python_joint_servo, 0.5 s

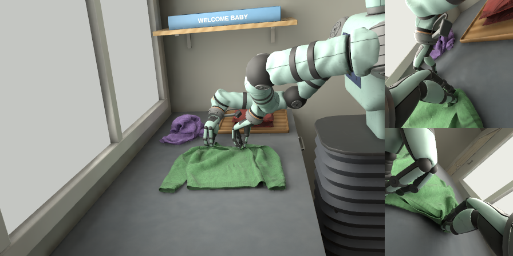R joints 34 24 -6 72 100 -86 -43, 546 -178 799, 10 28 -95, 32 90 30, 0, tips 12 34 105, 18 38 104, 3 41 106. L joints 94 -3 -104 75 66 -73 125, 424 -176 799, 0 1 -100, -97 26 0, 0, tips 12 -32 106, 19 -45 106, 1 -44 107. Torso joints 250. Base. Camera 329 1025 1290, 21 -92 -32, -98 -20 -9
right.servo_j([0.586, 0.422, -0.096, 1.252, 1.752, -1.501, -0.753])
right.gripper.move(0.000)
right.move_thumb(0.012, 0.034, 0.105)
right.move_index(0.018, 0.038, 0.104)
right.move_middle(0.003, 0.041, 0.106)
left.servo_j([1.636, -0.044, -1.823, 1.310, 1.159, -1.277, 2.179])
left.gripper.move(0.000)
left.move_thumb(0.012, -0.032, 0.106)
left.move_index(0.019, -0.045, 0.106)
left.move_middle(0.001, -0.044, 0.107)
torso.move(0.250)
base.move(0.000, 0.000, 0.000)

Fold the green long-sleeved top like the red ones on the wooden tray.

right.servo_j([0.583, 0.420, -0.087, 1.236, 1.760, -1.499, -0.779])
right.move_thumb(0.017, 0.068, 0.085)
right.move_index(0.014, 0.019, 0.092)
right.move_middle(0.004, 0.030, 0.098)
left.servo_j([1.612, -0.053, -1.810, 1.292, 1.143, -1.285, 2.167])
left.move_thumb(0.015, -0.055, 0.097)
left.move_index(0.017, -0.030, 0.100)
left.move_middle(0.004, -0.036, 0.102)
torso.move(0.251)
